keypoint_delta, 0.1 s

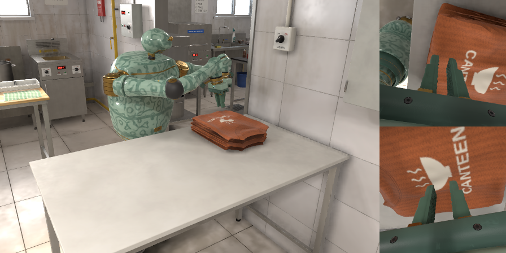R 173 482 1586, 21 98 2, -55 10 83, 22. L 192 492 1734, -1 100 -9, 56 -7 -82, 14. Base. Camera 652, 1 36 93, 100 -2 0

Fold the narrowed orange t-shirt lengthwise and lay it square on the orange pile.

R478503516503500509508499501 L495510497491499494491499494 B500500500
